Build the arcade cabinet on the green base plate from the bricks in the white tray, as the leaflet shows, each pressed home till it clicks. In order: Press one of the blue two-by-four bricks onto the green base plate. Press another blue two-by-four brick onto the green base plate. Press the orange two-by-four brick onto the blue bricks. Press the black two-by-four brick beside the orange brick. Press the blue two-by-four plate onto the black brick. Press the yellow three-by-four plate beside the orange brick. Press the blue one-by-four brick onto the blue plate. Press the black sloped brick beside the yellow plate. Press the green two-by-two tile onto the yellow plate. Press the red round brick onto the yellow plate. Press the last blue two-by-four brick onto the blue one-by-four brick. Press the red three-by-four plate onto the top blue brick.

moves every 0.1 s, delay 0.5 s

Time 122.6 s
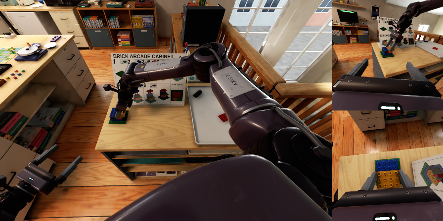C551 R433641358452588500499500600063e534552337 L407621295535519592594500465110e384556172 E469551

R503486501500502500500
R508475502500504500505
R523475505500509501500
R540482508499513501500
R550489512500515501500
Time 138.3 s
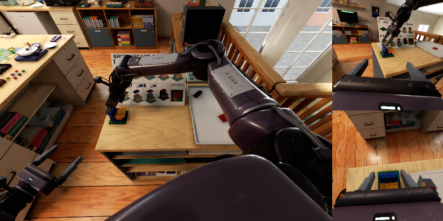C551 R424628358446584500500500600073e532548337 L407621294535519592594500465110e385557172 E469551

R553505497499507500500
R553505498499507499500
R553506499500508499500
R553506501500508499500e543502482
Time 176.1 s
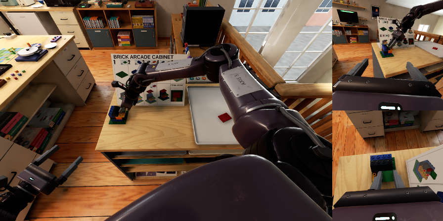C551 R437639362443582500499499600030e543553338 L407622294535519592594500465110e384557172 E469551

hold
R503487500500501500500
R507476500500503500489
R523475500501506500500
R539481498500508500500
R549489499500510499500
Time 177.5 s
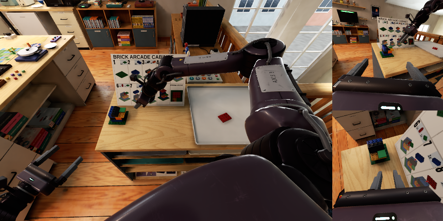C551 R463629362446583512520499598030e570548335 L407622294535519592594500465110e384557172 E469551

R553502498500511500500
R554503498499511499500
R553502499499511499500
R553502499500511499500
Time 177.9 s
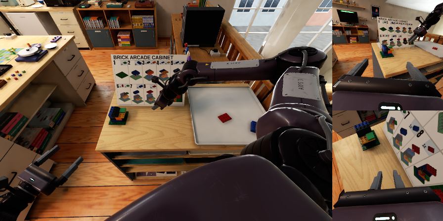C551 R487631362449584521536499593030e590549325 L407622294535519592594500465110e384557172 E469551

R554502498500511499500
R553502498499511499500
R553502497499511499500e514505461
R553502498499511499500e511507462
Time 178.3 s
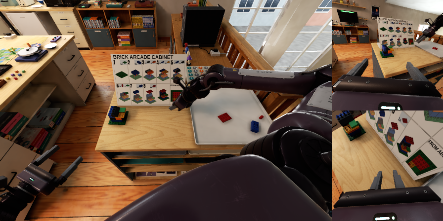C551 R511631362454584529552499586030e607552309 L407622294535519592594500465110e384557172 E469551

R554502498500511500500e507506463
R554503498500511500500e506503464
R554502498499511499500e504500470
R553502498499511499500e502500474
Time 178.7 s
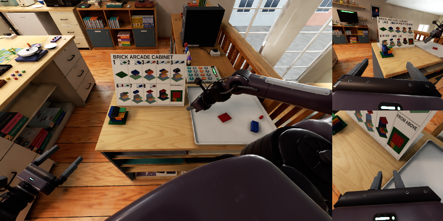C551 R534633362460585535566499575030e617555291 L407622294535519592594500465110e384557173 E469551

R553502497499511499500e501500475
R554501498500511500500e500499477
R554501498500511500500e499500483
R554502497499511499500e499501487
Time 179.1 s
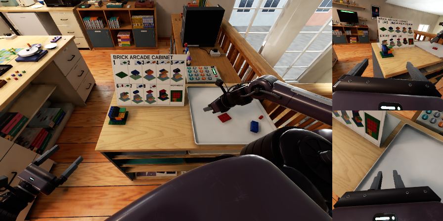C551 R558634362467585541577499563030e621557273 L407622295535519592594500465110e383557173 E469551

R552502497499511499500
R553502497499511500500
R553502497500511500500e500499496
R554502497500511499500e500501498
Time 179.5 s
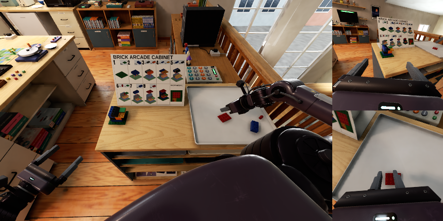C551 R582635362475586545587500549030e622557262 L407622295535519592594500465110e383557173 E469551

R553502497499511499500e500501501
R548504497499510500500
R541507497500509500500
R529510498500506500500
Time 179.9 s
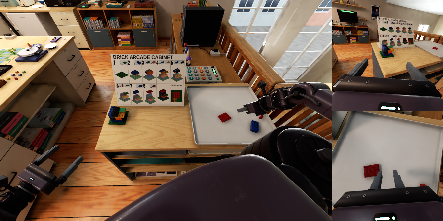C551 R606636361483587547594500534030e622556257 L407622295535519592594500465110e383557173 E469551

R517511498500504499500
R507506499
hold
hold
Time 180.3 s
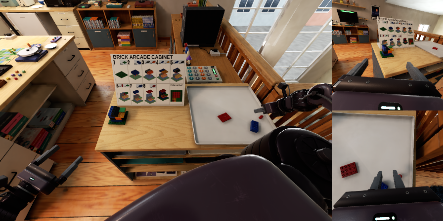C551 R629637361491587548598500518030e622556257 L407622295535519592594500465110e383557173 E469551

hold
hold
R499499498
R498499498
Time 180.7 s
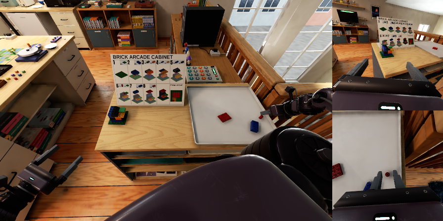C551 R638642361495587548599500512030e621557259 L406622295535519592594500465110e383557173 E469551

hold
hold
hold
R500509498500500501500
R499519498e499509503
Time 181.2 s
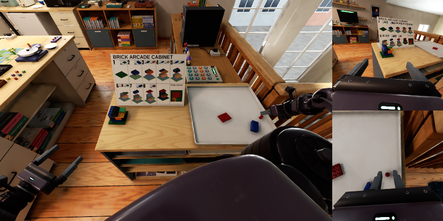C551 R637642360495587548599499512030e622557258 L407622295535519592594500465110e383557173 E469551

R499519498e500510505
R500514498e500506504
R500507498500501500500
hold
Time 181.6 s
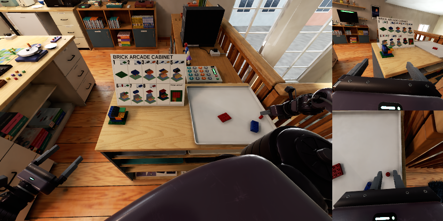C551 R637642360495587548599500511030e622557258 L407622295535519592594500465110e383557173 E469551

R499499498500500500500
R500499499500500500469
hold
R500499499
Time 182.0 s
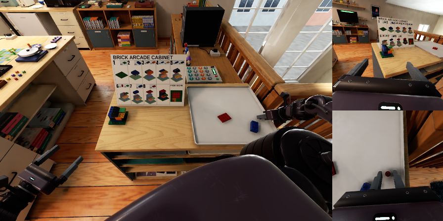C551 R637650360494587548599500511030e621560260 L407622295535519592594500465110e383558173 E469551

hold
hold
hold
hold
hold
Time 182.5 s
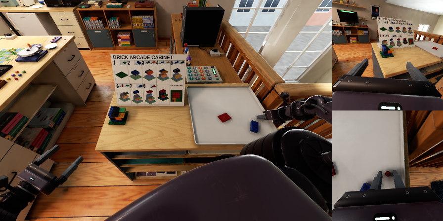C551 R637650360494587548599501511030e621560260 L407622295535519592594500465110e383558173 E469551

hold
hold
R499486499500499500500
R496473499500498500500
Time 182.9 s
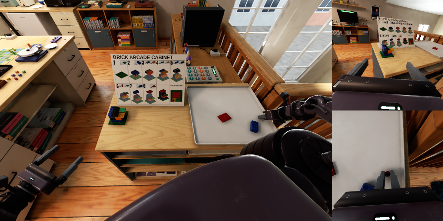C551 R637650360494587548599501511014e621560260 L407622295535519592594500465110e383558173 E469551

R482469498500494500500
R467471498500491500500e500493491
R455479499500490500500e499499492
R449487498500489500500e500499496
R446492499500488500500e500497499
R446495498500489501500e500501501
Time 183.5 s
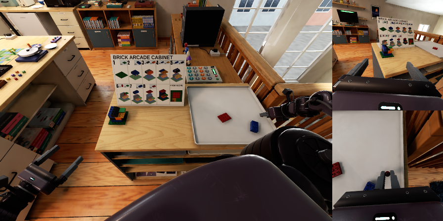C551 R635643360493588548599500513014e621558259 L407622295535519592594500465110e383558173 E469551

R446495498500489501500e500502503
R446496498500489500500
R446496499500489500500
R446496498500489501500e501502516
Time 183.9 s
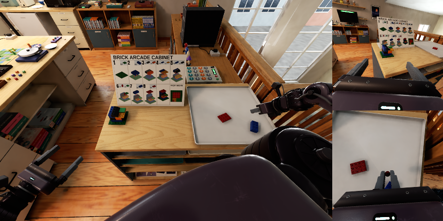C551 R615635359486588546596500529014e621555255 L407622295535519592594500465110e383557173 E469551

R446495498501488501500e501502517
R446495498501488500500e501501521
R447495498500489500500e500500527
R446495498500489500500e498501532
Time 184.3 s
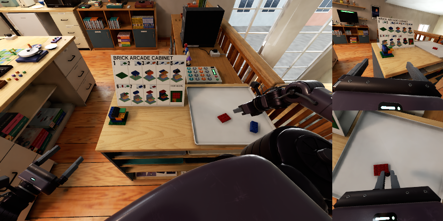C551 R591634359478588543589500545014e622557257 L407623295535519592594500465110e383558174 E469551

R446496498500489500500
R447496498500489501500
R447495497500489501500
R447495497500489500500
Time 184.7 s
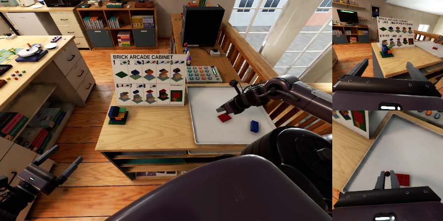C551 R567631358471587539580500560014e622556265 L407622295535519592594500465110e383557173 E469551

R447495497500489500500
R447495498500489500500
R447495498500489500500
R446495497500489501500
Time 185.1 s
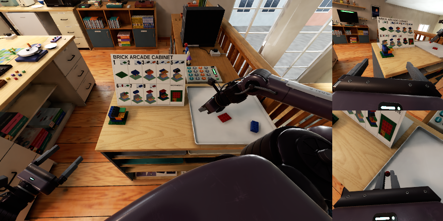C551 R543630357464587533569500573014e620555280 L407622295535519592594500465110e384557173 E469551

R447495497500489501500
R447495497501489500500e463492540 Le500501500
R448495497501489500500e459490538
R448495498500489501500
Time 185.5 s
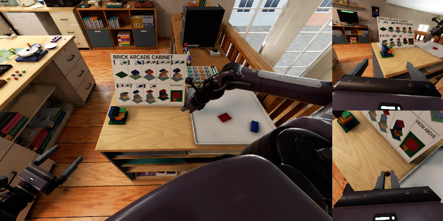C551 R519628356460588527555500583014e613553300 L407622295535519592594500465110e384557173 E469551

R448496497500489501500
R448495497500489500500
R448495497500489500500
R448495498501489501500
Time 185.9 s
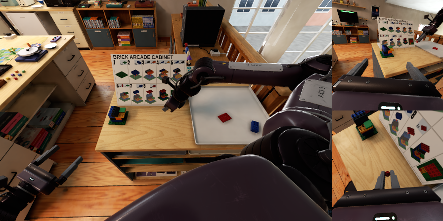C551 R495626354456587520540500592014e599550318 L407622294535519592594500465110e384557172 E469551

R448496497501489501500e450494514
R449498497500489500500e448496511
R456503498500490500500e454502507
R465509497500492501500e462504503
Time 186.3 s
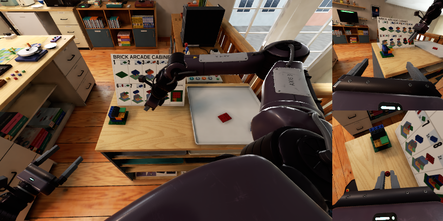C551 R472625353453588511524501597014e579548331 L407622294535519592594500465110e384557172 E469551

R479512498500495501500e475505501
R492512500e488508501
R500508500
hold
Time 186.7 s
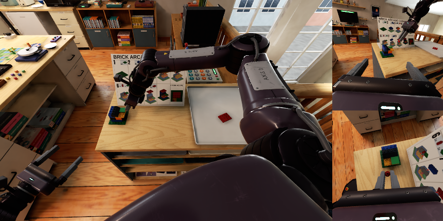C551 R449624352452588503507500600014e557546338 L407622294535519592594500465110e384558172 E469551

hold
hold
hold
hold
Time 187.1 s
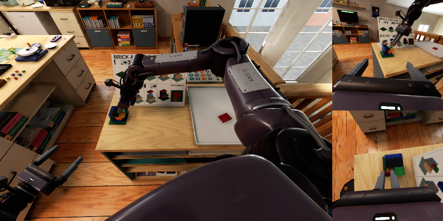C551 R440630351451587500501501600014e546549338 L407622294535519592594500465110e385558172 E469551

R502499500
R503499500
R503499500500499500500
hold
hold
